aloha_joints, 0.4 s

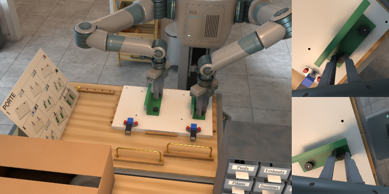R joints 90 46 -96 136 -95 86 -151, 426 -193 851, 0 0 -100, -87 49 0, 25. L joints 113 11 -125 108 -75 56 132, 527 16 851, 0 1 -100, -73 68 1, 23. Torso joints 627. Base. Camera 1725 -68 1935, -76 -11 -65, -13 99 -1
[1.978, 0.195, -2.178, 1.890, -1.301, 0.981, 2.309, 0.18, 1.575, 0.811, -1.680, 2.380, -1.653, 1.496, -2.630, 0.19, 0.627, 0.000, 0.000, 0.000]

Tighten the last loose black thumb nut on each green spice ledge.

[1.902, 0.238, -2.087, 1.892, -1.373, 1.074, 1.308, 0.00, 1.540, 0.812, -1.651, 2.377, -1.664, 1.518, -1.600, 0.00, 0.630, 0.000, 0.000, 0.000]
